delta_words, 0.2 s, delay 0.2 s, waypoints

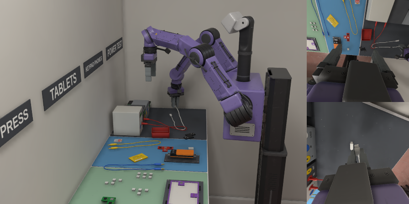R 125 742 2141, -5 99 14, 94 0 35, 15. L -20 453 1760, 0 100 0, 22 0 98, 94. Base. Camera 814, -1 32 95, 100 2 0

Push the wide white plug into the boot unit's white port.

R left 63 up 11 away 10 ccw 41 close 15 L left 1 down 1 away 1 B500500500
